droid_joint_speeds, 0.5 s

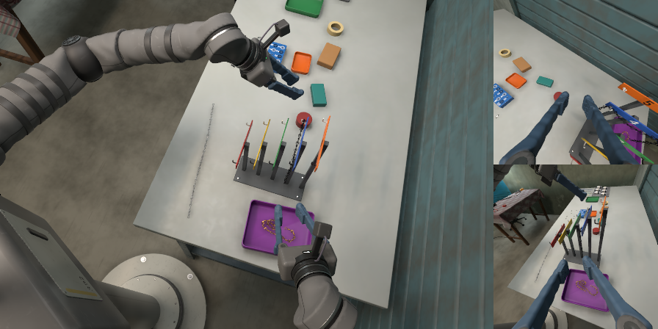R joints 18 45 5 133 -131 98 -38, 483 -219 1071, 53 63 -57, 77 -64 0, 30. L joints 77 21 -63 82 -141 78 0, 729 -9 1090, 56 -45 -69, -58 -81 6, 30. Camera 243 -268 1781, 33 25 -91, 70 -71 6

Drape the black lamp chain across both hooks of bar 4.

done
